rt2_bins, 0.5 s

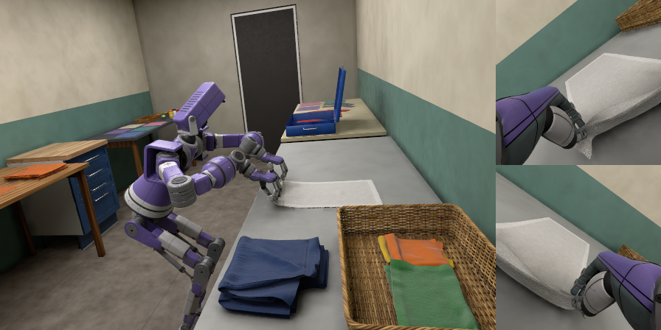R 547 -180 50, 20 3 -98, 98 0 20, 2, tips 12 40 123, 22 55 125, 5 59 126, -13 52 122. L 547 44 50, 20 0 -98, -98 0 -20, 0, tips 18 -42 123, 21 -60 126, 4 -54 124, -13 -52 121. Base. Camera 796 -1552 608, -23 93 -28, 97 21 -12

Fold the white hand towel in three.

0 115 128 116 128 134 128 255 128 128 128 128 128 128 128 128 128 128 128 128 115 128 116 127 135 128 255 128 128 128 128 128 128 128 128 128 128 128 128 128 128 128
